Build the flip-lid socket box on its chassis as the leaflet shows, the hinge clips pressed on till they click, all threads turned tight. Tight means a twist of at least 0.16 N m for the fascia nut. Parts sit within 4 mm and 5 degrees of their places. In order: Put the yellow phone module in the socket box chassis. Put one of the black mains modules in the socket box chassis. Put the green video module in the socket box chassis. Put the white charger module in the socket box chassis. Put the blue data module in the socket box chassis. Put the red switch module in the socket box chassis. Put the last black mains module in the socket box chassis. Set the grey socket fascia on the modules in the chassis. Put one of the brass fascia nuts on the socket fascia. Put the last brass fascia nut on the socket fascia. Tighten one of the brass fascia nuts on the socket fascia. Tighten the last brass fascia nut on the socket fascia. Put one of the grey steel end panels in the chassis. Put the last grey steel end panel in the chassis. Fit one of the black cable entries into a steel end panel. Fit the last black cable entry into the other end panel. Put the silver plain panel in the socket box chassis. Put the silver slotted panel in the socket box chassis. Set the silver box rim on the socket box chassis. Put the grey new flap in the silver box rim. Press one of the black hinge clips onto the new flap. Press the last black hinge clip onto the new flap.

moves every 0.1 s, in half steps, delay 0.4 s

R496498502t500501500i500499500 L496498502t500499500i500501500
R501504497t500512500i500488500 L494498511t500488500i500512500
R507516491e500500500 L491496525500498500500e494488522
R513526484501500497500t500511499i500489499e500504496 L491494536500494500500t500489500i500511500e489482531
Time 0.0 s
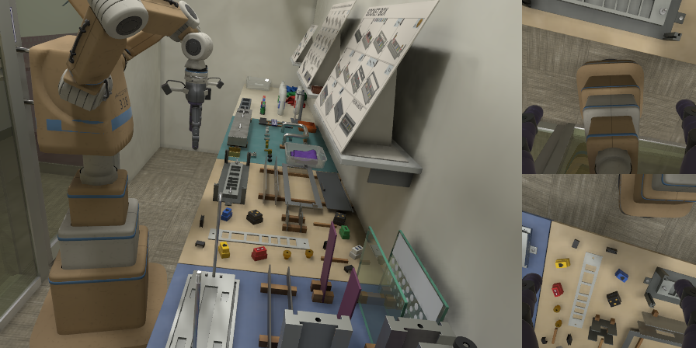C524 R464584486500600500478500598126t500426646i500574647e429507443 L455593566500600500522500402126t500575646i500426647e420515608

R515530479500498496500t500507499i500490499 L489494541500488500500t500493500i500510500e488482533
R516536476501498493500t500506500i500489500 L487496542500486500500t500494500i500511500e491486536
R520542475501496493500t500506500i500488500 L488496539500486500500t500495500i500511500e493492537
R520542475503496492500t500506500i500488500 L488496539500484500500t500494500i500511500
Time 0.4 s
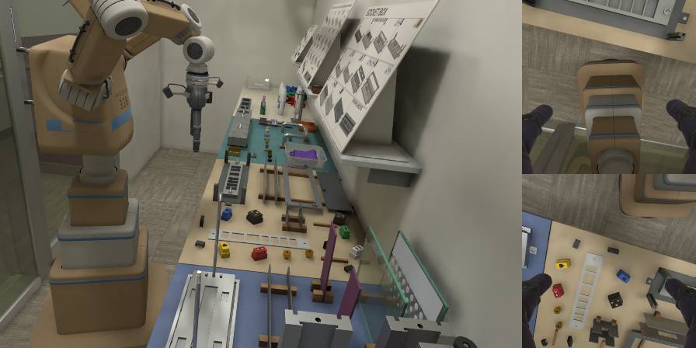C524 R465587484499600500478500598109t500437646i500563647e429507443 L454593569500600500523500403110t500564646i500437647e419514611

R518538475503498492500t500507500i500488500 L488496539500482500500t500493500i500511500
R518538475501498491500t500507500i500488500 L486494540500482500500t500493500i500511500
R518540475501496491500t500508500i500488500 L486494540500482500500t500492500i500511500
R518542475503496490500t500508500i500495500 L487496542500482500500t500492500i500510500
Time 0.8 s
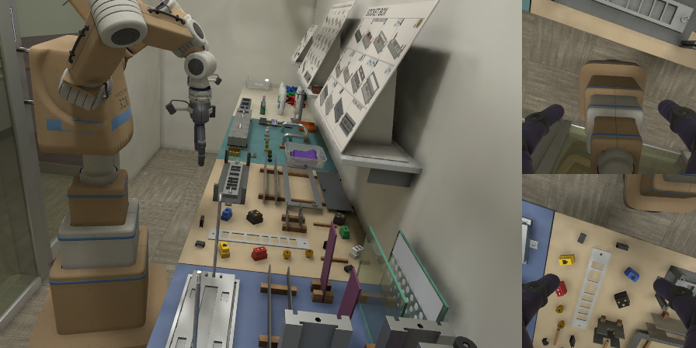C524 R470595479503600502476499597089t500444646i500550647e430511439 L452593577500600500533500406091t500556646i500449647e417511619

R516538476503496490500t500508500i500495500 L489496541501482502500t500492500i500505500
R516538476502496488500t500508500i500496500 L488496539501480502500t500492500i500504500e484490524
R518540475502496488500t500507500i500499500 L488494539500480500500t500492500e479486523
R518542475503496490500t500508499i500487497 L487494542500480500500t500497500i500507499
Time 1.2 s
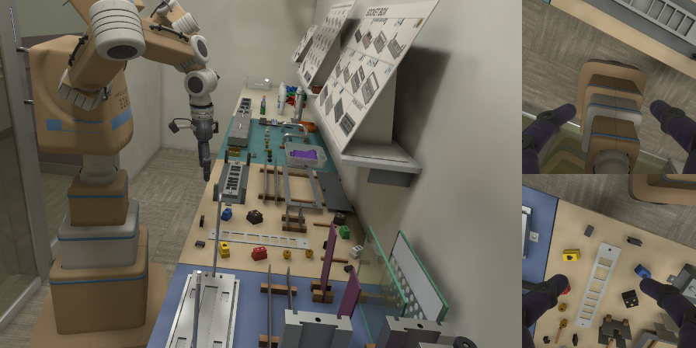C524 R474605473508600504473499596067t500453646i500537647e432518434 L450592586501600500545499411070t500547646i500461647e415511627

R517540478501498491500t500505500i500498500 L489496541500480500500t500488498i500521495
R520546475503498490500t500504499i500494499 L489496541500480500500t500495499i500507499
R526560468504496488500t500502500i500504501 L489494541500480500500t500498500i500495501
R528572463503494486500 L488494539500480500500
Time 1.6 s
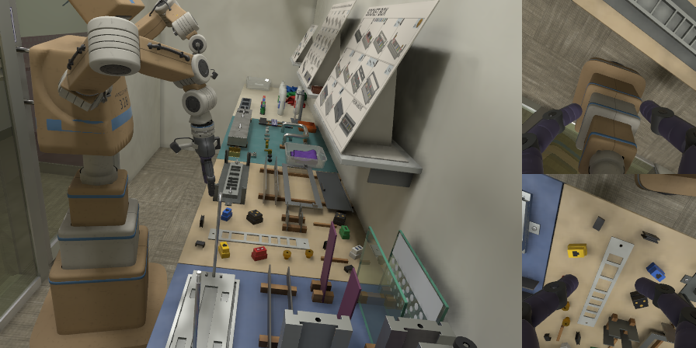C524 R479614468515599506470498595054t500462646i500534647e432525428 L448591594500600500558500418055t500538646i500466647e412509634

R529578460502494484500t500500501 L488496539500482500500
R523568467501496487500 L488496539501482502500e482496520
R516552476501498491500 L488496539503482501500e477488513
R510542487 L488496539502484499500e478490515
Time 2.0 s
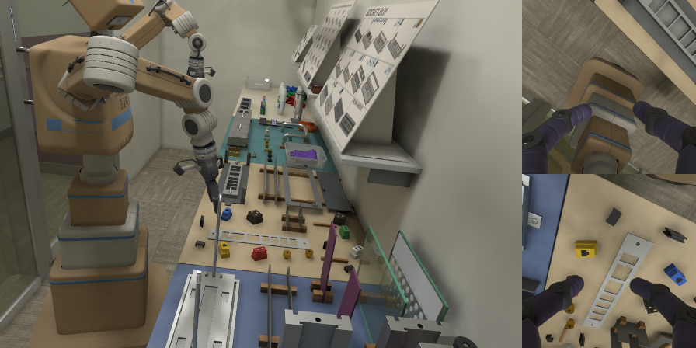C524 R484626462521597509468498595045t500467645i500529646e432533424 L447591602500600499569499428043t500532646i500473646e409509642

R505536491 L487496542500484500500
R503524497 L487496542500486500500
L489496541500488500500
L488494539500490500500
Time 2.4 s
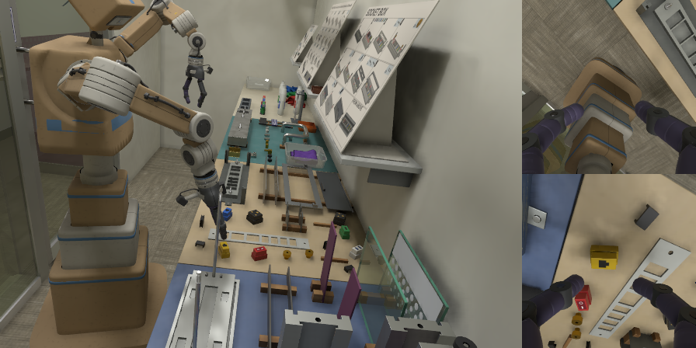C524 R490640455528595511465500594047t500467646i500531646e432542421 L445591610500600500578500437050t500534646i500467647e405509647

L487494538
L490496528
hold
hold
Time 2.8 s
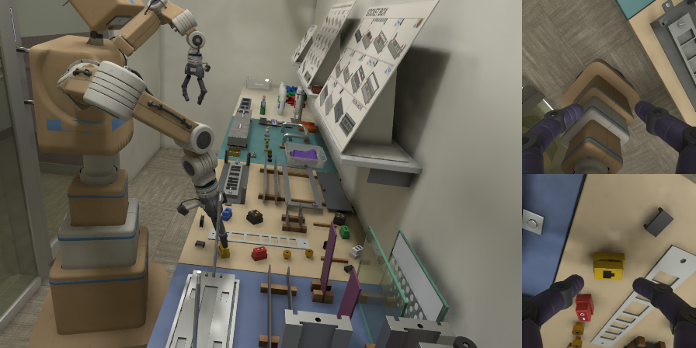C524 R490644455528595511465500594047t500467646i500531646e434544422 L443590619500600500584499445050t500534646i500467647e400509653

L498498501
hold
hold
hold
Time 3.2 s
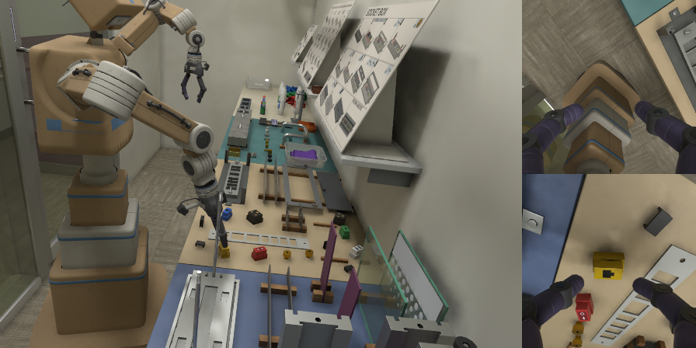C524 R490644455529595511465500594047t500467646i500531646e434544421 L441590623500600500584500446050t500534646i500467647e398509656

R496494502 L494496502
R494492502
hold
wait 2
R501506502
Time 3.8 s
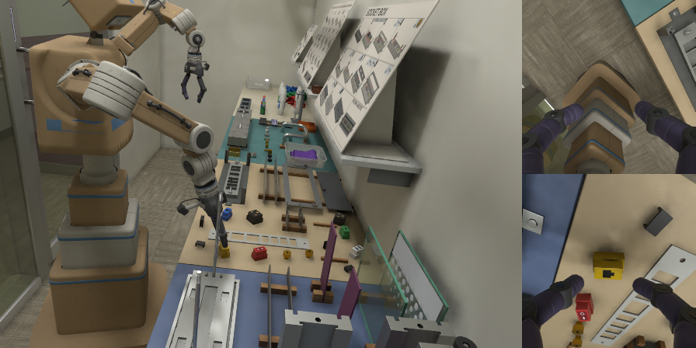C524 R490644455529595511465500594047t500467646i500531646e433544421 L441589623500600500584500446050t500534646i500467647e397509656

R503518503
R508526503
R508530503501500497500
R508526503 L497498503
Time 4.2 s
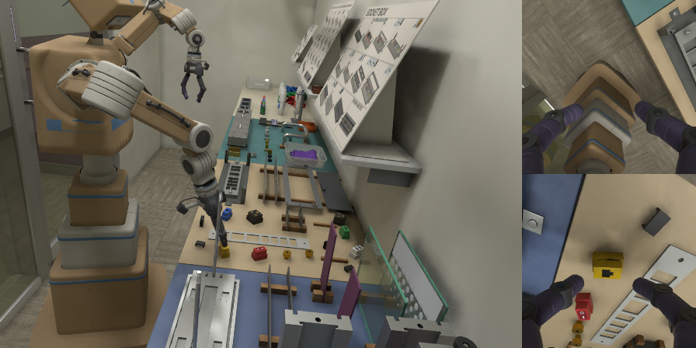C524 R490644455529595511465500594047t500467646i500531646e433544421 L441589623500600500584500446050t500534646i500467647e397509656

R504520505
R502508504
hold
hold
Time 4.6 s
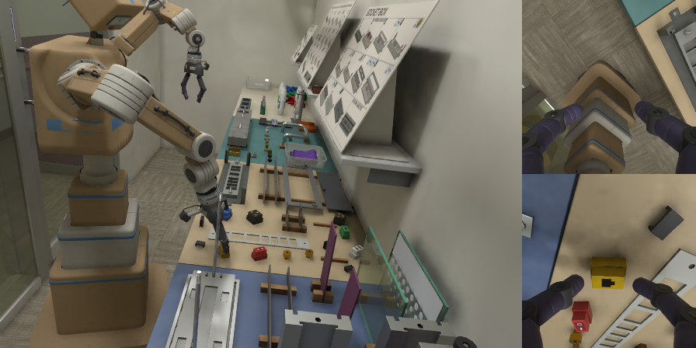C524 R492650455529595511465500594047t500467646i500531646e437546423 L441589623500600500584500446050t500534646i500467647e397509656

Rt500512500i500489500
hold
Rt500512500i500489500
Rt500504499i500494499
Rt500509496i500486495
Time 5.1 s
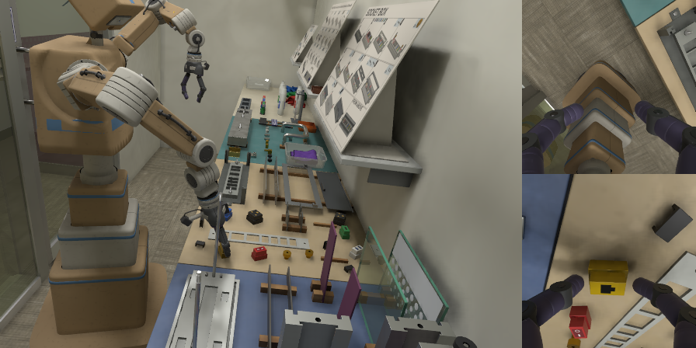C524 R493652456529595511465500594047t500467646i500531646e438547425 L441589623500600500584500446050t500534646i500467647e397509657

Rt500515494i500477491
Rt500516494i500476491
Rt500517494i500476491
hold
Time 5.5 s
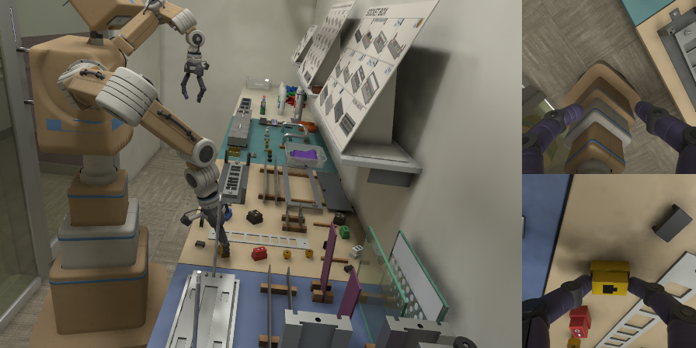C524 R493652456529595511465500594030t500477647i500524647e438547425 L441589623500600500584500446050t500534646i500467647e397509657

hold
Rt500516494e507494508
Re512484514
Re516480519
R498490501
R498474501
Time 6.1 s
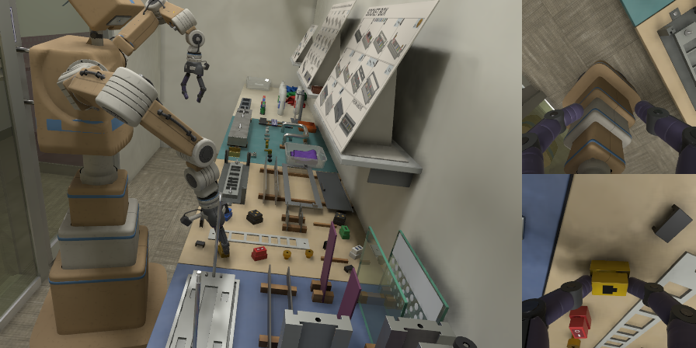C524 R493652456529595511465500594028t500478646i500523646e438547425 L441589623500600500584500446050t500534646i500467647e397509657

R491458510506498500500
R481446527519494494500
R473438545532488489500
R472434554541486483500
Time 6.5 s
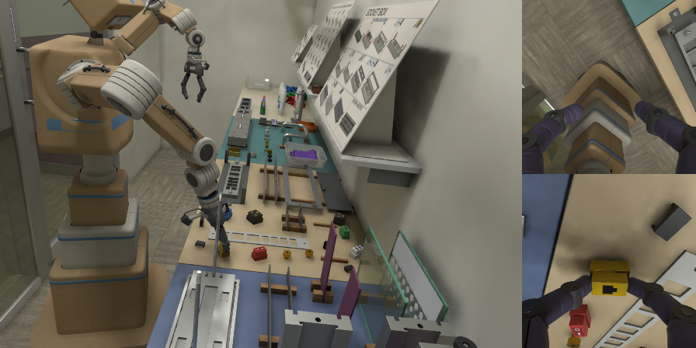C524 R493651456529595511465500594028t500478646i500523646e440544427 L441589624500600500584500446050t500534646i500467647e397509657

R476438559542486481500
R481454555534488482500
R485470554528488484500
R487486553521488489500e477568496
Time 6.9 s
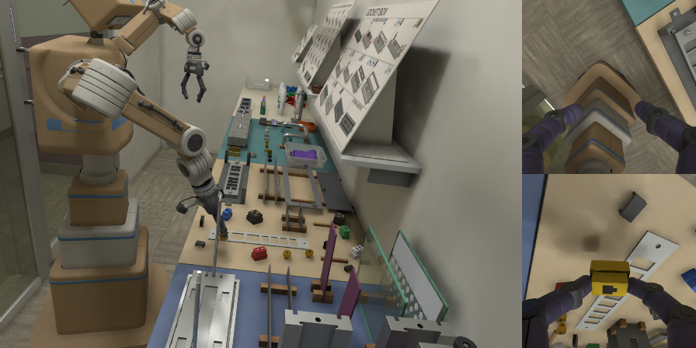C524 R489640463533590528459487590028t500478646i500523646e430544419 L441589623500600500584500446050t500534646i500467647e397509657

R488500550515486494500e502530504
R488504550509484496500e513538510
R487506553508482499500e515558516
R485508558506480500500
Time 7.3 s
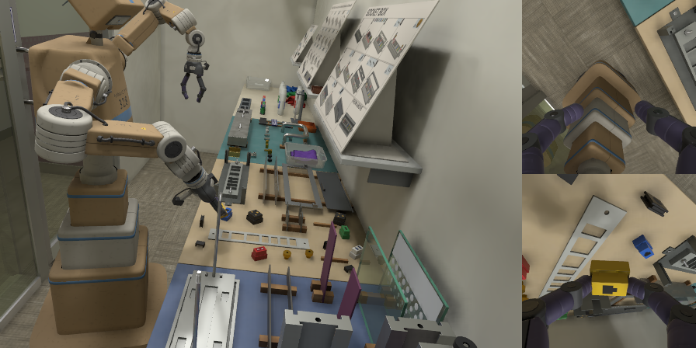C524 R487632475540576551449472582028t500478646i500523646e413564410 L441589623500600500584500446050t500534646i500467647e397509657

R483506576506472500500
R483502596506464500500
R485494607506458498500
R491488611505456496500
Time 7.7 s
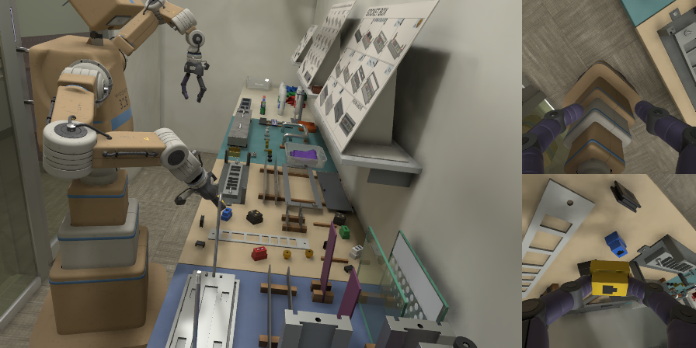C524 R485633486535571561440468573028t500478646i500523646e414573412 L441589623500600500584500446050t500534646i500467647e397509657

R500482608502458495500
R508482609497456493500e599506589
R518486609489458489500e608472596
R531494608482460488500e610450611
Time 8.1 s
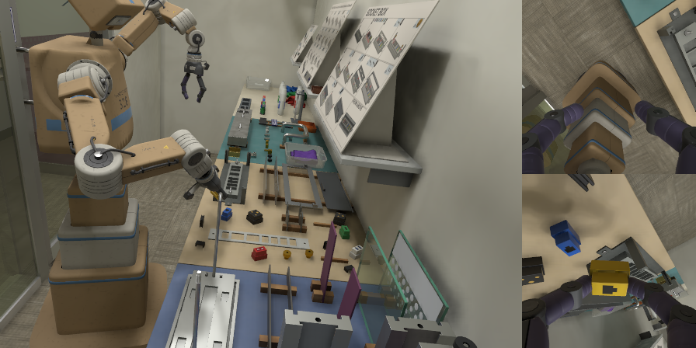C524 R481634506518568571422466553028t500478646i500523646e424588421 L441589623500600500584500446050t500534646i500467647e397509657

R537508602471464486500e601434627
R537520597463468483500e588422641
R530528585459474480500e563424640
R521530569462482481500e535444630
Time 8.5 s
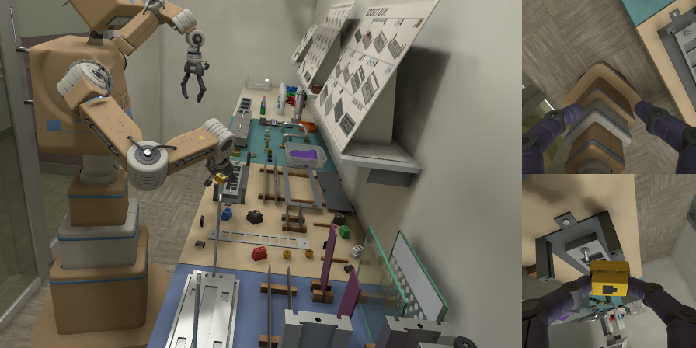C524 R484632529500570571408472527028t500478646i500523646e444590439 L441589623500600500584500446050t500534646i500467647e397509656

R508526553469486482500e518464609
R499524541477490486500
R495520535480492489500
R494518533483492490500
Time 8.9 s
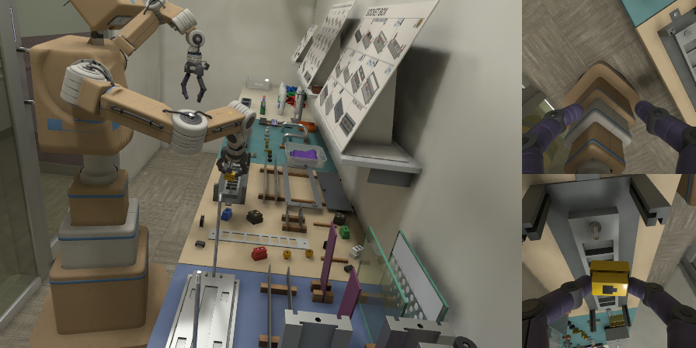C524 R491638547494586550401487511028t500478646i500523646e462576466 L441589624500600500584500446050t500534646i500467647e397509657

R493510520490494491500
R496502506496498495500
hold
hold
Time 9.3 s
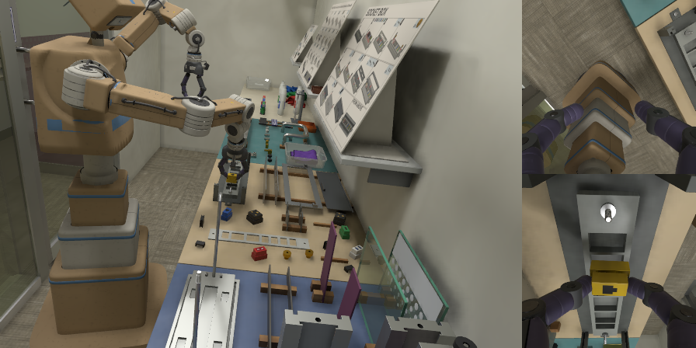C524 R492643556499594535400497504028t500478646i500523646e464570486 L441589624500600500584500446050t500534646i500467647e397509657

hold
hold
R497498497
R496500495
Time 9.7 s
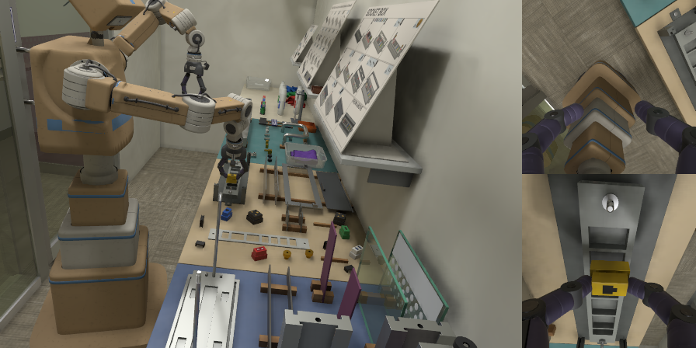C524 R492645558501595531400500502028t500478646i500523646e464569491 L441589624500600500584500446050t500534646i500467647e397509657

hold
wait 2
R501504497500502500500
R505512496
R503514497
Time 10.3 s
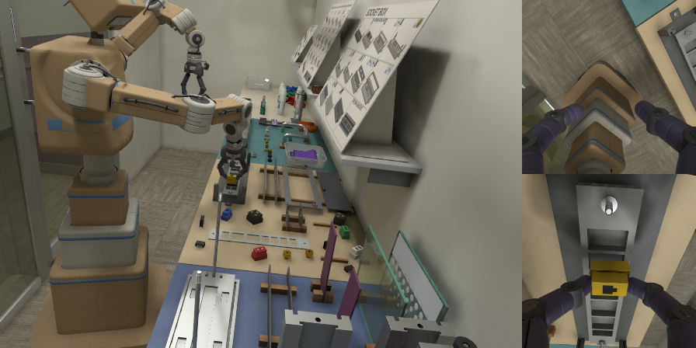C524 R492645557501595532400500502028t500478646i500523646e464570490 L441589624500600500584500446050t500534646i500467647e397509657

R499512498
R497514499
R497516497
R497510497500500500500
hold
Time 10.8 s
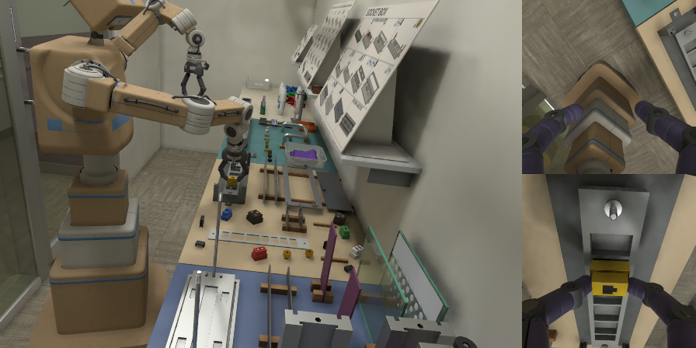C524 R493647557501595532400500503028t500478646i500523646e463571491 L441589624500600500584500446050t500534646i500467647e397509657

R497498499
hold
Rt500512496i500481493
Rt500504499i500493498
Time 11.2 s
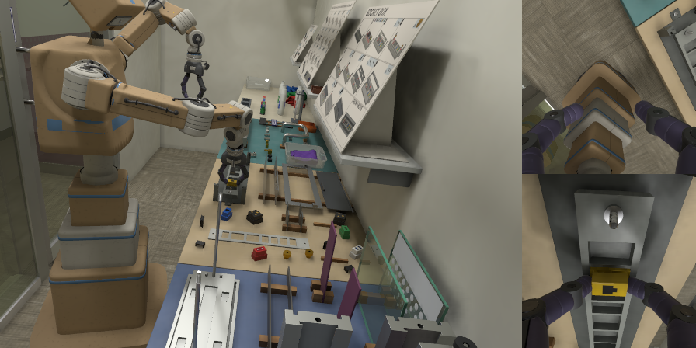C524 R493651557501595531400500503028t500478646i500523646e463573492 L441589624500600500584500446050t500534646i500467647e397509657

Rt500499500i500501500
Rt500497500i500503500
Rt500495500i500505500
Rt500493500i500506500
hold
Rt500497500
R497496497i500501500
R497484497
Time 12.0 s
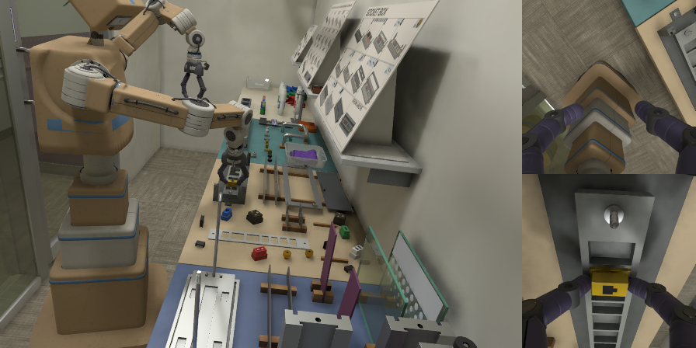C524 R493651557501595531400500503034t500475646i500526646e463573492 L441589624500600500584500446050t500534646i500467647e397509657

R498470494
R498464494
R498468494
R497478497
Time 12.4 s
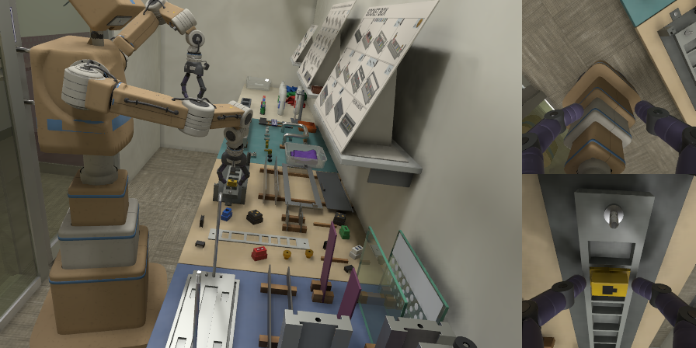C524 R493651557501595531400500503044t500469646i500530646e463573492 L441589624500600500584500446050t500534646i500467647e397509657

hold
hold
hold
R495482493
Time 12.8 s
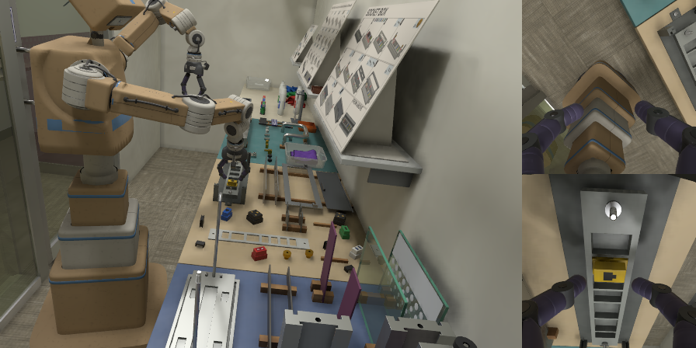C524 R493645556501595531400500503044t500469646i500530646e464570490 L441589624500600500584500446050t500534646i500467647e397509657

R492466486499502503500
R489456479497506503500e505466485
R485452474494508502500e506454483
R478442461493512503500e506442472
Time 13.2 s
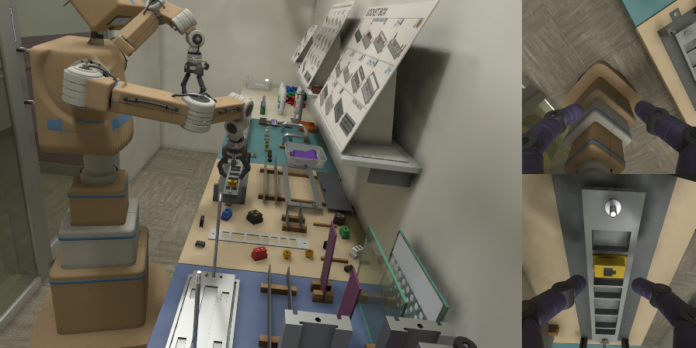C524 R493644556501595531400500503044t500469646i500530646e464569490 L441589624500600500584500446050t500534646i500467647e397509657

R471432449489516505500e504428466
R469432446490518506500e498428468
R473442450490518506500e494436474 Le507500495
R477452460490516506500e492444486
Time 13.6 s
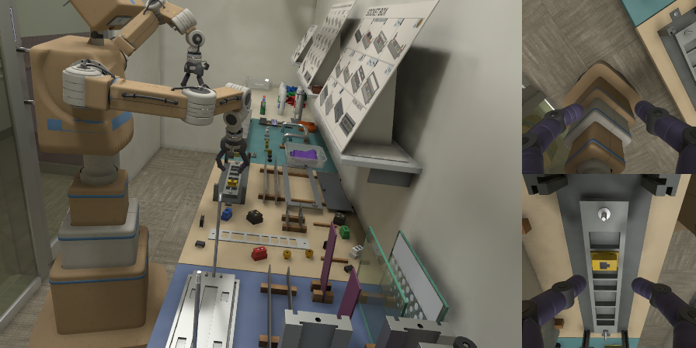C524 R490635552501596529400499507044t500469646i500530646e465563486 L441589624500600500584500446050t500534646i500467647e397509657

R478462461489514505500e490454487
R479454463491514504500e488446486
R476454458491514504500e484444483
R478458461491514504500e482444488
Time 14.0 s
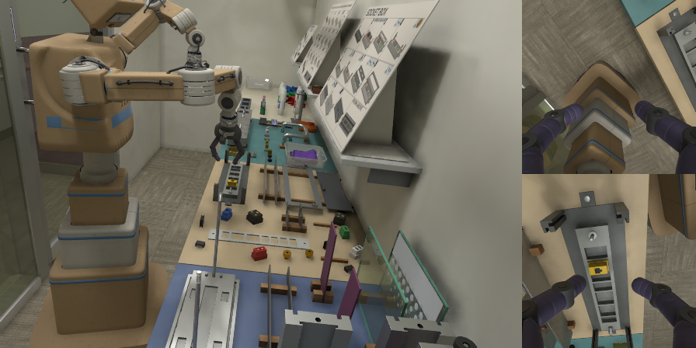C524 R485622541501598522402496521044t500469646i500530646e465548478 L441590624500600500584500446050t500534646i500467647e398508657

R479462465491514504500e484454492
R480464467491512504500e484458492
R479462463491512504500e480456489
R478460461492514501500e473450487
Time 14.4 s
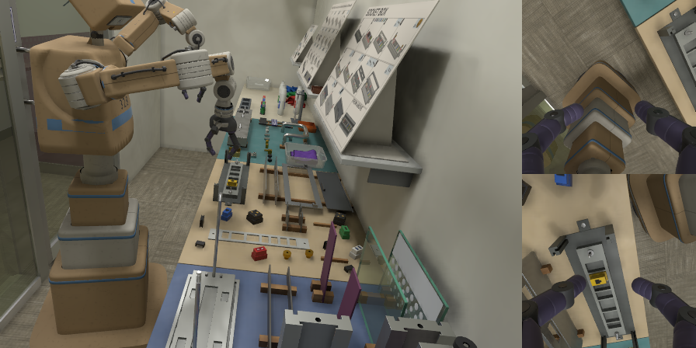C524 R481614533501599515405496531044t500469646i500530646e462538474 L441589624500600500584500446050t500534646i500467647e397509657

R476458458492514501500e469446487
R472448451490516502500e458438482
R469442444488518503500e451434479
R471450449492514501500e459452478
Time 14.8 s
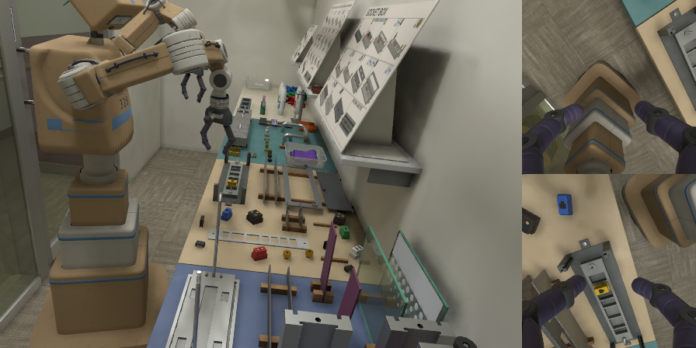C524 R477606526500600509408496540044t500469646i500530646e458528471 L441589624500600500584500446050t500534646i500467647e397509657

R475458459494508502500e470468480
R480468467496504502500e474476485
R484474472e473476487
R489484483 L497498499
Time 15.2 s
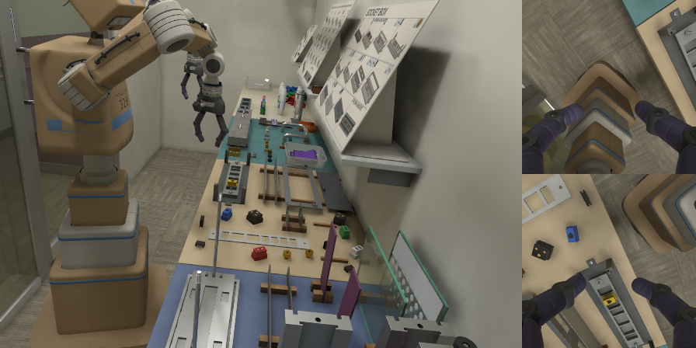C524 R471596515501600502414499551044t500469646i500530646e449515466 L441589624500600500584500446050t500534646i500467647e397509657

hold
hold
hold
hold
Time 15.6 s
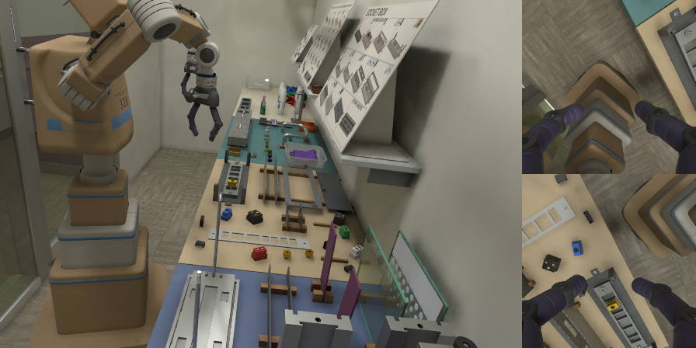C524 R468590509500600501415500553044t500469646i500530646e442509460 L441589624500600500584500446050t500534646i500467647e397509657

R497496499
L497496497
hold
hold
hold
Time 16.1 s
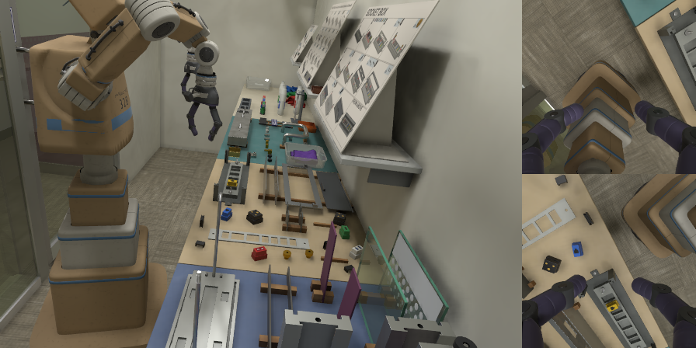C524 R468590508500600500415500553044t500469646i500530646e441508460 L441589624500600500584500446050t500534646i500467647e397509657

B502497497
B506490487
B512480472
B519468458
L503498490 B524458446
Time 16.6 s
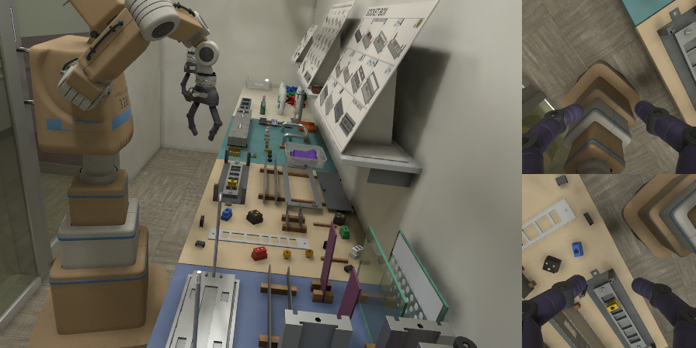C524 R468590508500600500415500553044t500469646i500530646e441508460 L441589623500600500584500446050t500534646i500467647e397509656

B527451437
B531445428
B531444426
B531444427
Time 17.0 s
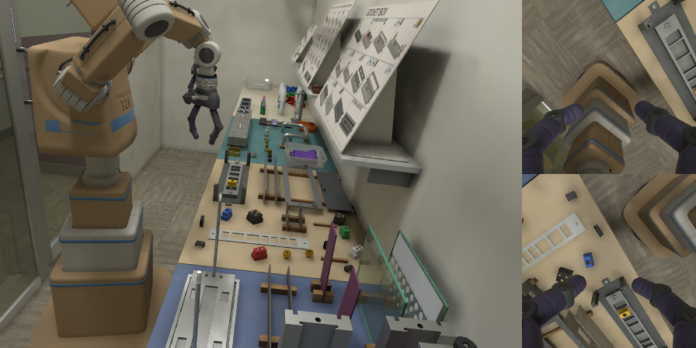C524 R470589495500600500420500559044t500469646i500530646e441508448 L453589612500600499580499440050t500534646i500467647e412509647

B530445429
B528451437
B524457445
B519467457
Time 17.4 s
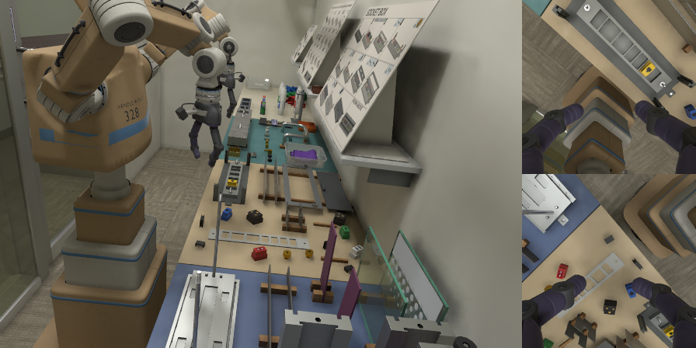C524 R475590456500600501433499574044t500469646i500530646e436508417 L480589574500600500567500426050t500534646i500467647e447509618

B513478471
L497498510 B506490486
hold
hold
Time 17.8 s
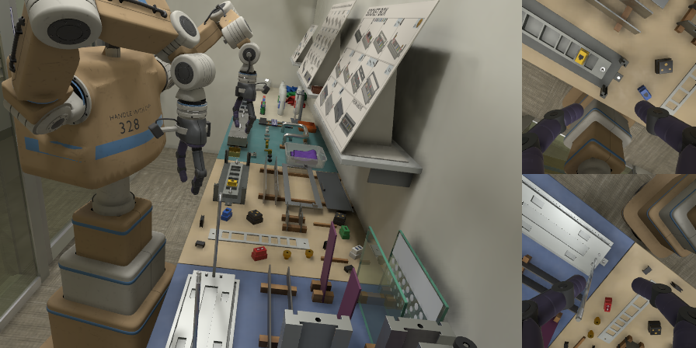C524 R471590420500600501448499585044t500469646i500530646e426508388 L498589534500600500552500414050t500534646i500467647e474509584

hold
hold
hold
hold
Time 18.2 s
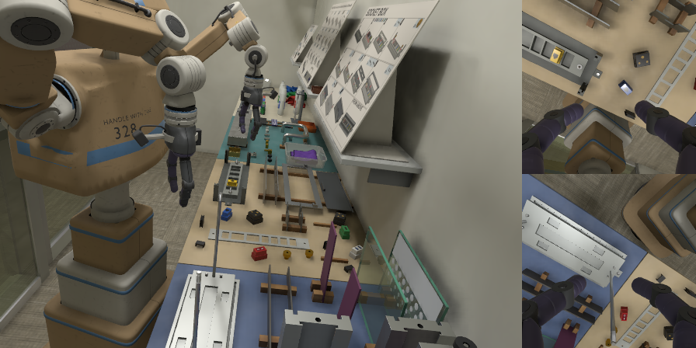C524 R469590410500600501452500588044t500469646i500530646e422508381 L502589524500600500547500412050t500534646i500467647e480509575

hold
hold
R498498501
hold
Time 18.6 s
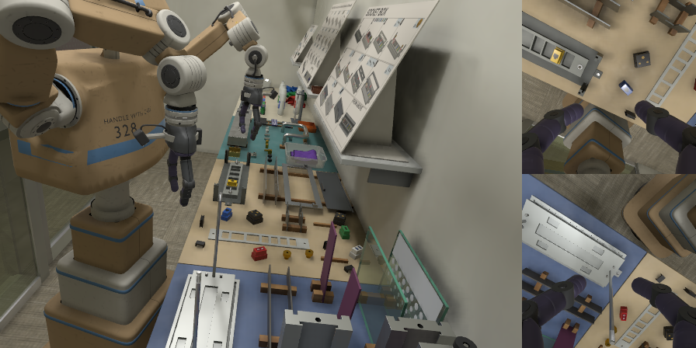C524 R469590410500600501452499588044t500469646i500530646e422508381 L502589523500600500547500412050t500534646i500467647e480509574

L504502500
L517510500500498500500
L527518498499494498500
L531522496498486494500
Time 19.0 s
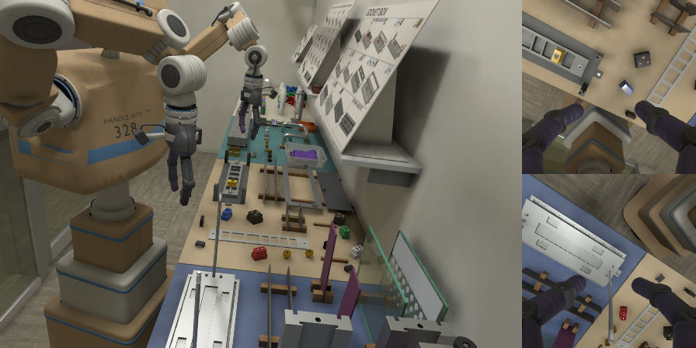C524 R469590411500600500452500588044t500469646i500530646e422508381 L502589524500600500547500412050t500534646i500467647e480509574

L535526497497478493500
L546532496494466490500
L552536496493458488500
L549532498493458488500
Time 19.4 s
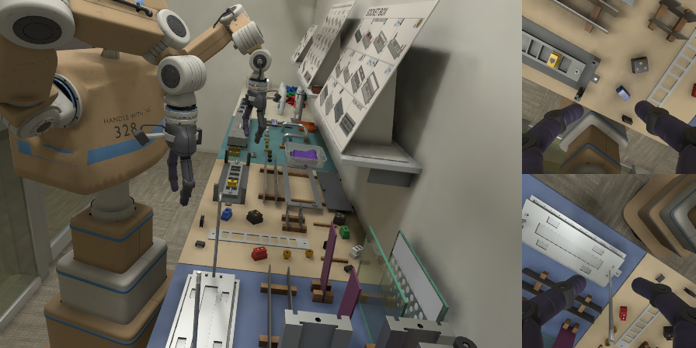C524 R469590411500600500452500588044t500469646i500530646e422508381 L506592523500600499550499413050t500534646i500467647e482510573

L542528498491462489500
L540528497491462489500
L544530497488456487500
L550534495483448485500
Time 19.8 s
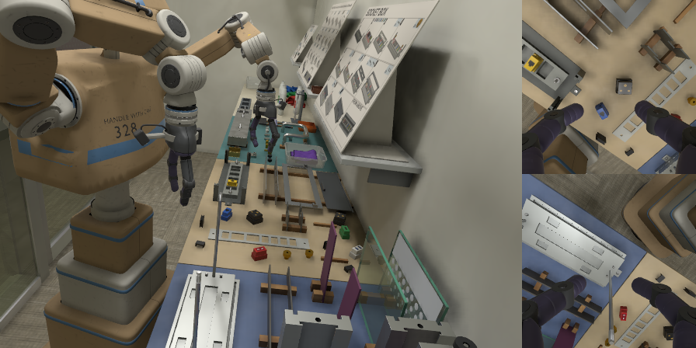C524 R469590411500600500452500588044t500469646i500530646e422508381 L517600522508600497570492429050t500534646i500467647e486515572

L554538495481444486500
L554538495480442487500e518534501
L553536498478444487500
L547532498478450487500
